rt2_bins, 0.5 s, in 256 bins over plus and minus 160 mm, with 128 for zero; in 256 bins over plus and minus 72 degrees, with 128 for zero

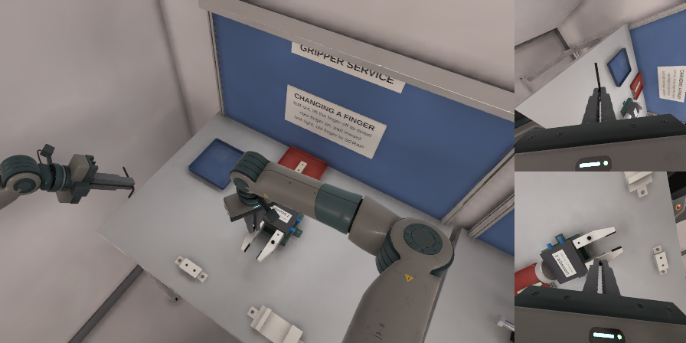R 600 -94 86, 0 0 -100, -60 80 0, 8. L 630 278 135, 50 -50 -71, 50 -50 71, 5. Base. Camera 215 -200 906, 57 14 -81, 22 -97 -1

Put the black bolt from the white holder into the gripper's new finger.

0 128 128 122 129 128 128 255 128 128 128 128 128 128 255 128 128 128
